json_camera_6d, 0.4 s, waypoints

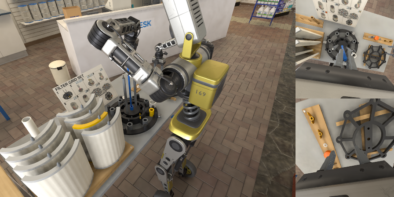R 96 -256 1518, 1 77 63, 81 37 -46, 60. L -127 -242 1000, -25 62 74, 58 -52 63, 11. Base. Camera 887, 0 -77 -63
{"right": {"position": [0.096, -0.256, 1.518], "rotation": [0.586, -0.515, 0.626, 0.810, 0.367, -0.457], "gripper": 0.060}, "left": {"position": [-0.127, -0.242, 1.000], "rotation": [-0.773, -0.590, 0.233, 0.583, -0.516, 0.628], "gripper": 0.011}, "base": [0.000, 0.000, 0.000]}

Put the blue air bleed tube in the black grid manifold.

{"right": {"position": [0.096, -0.256, 1.517], "rotation": [0.586, -0.515, 0.626, 0.810, 0.367, -0.457], "gripper": 0.060}, "left": {"position": [-0.125, -0.236, 1.005], "rotation": [-0.773, -0.590, 0.233, 0.583, -0.516, 0.627], "gripper": 0.000}, "base": [0.000, 0.000, 0.000]}
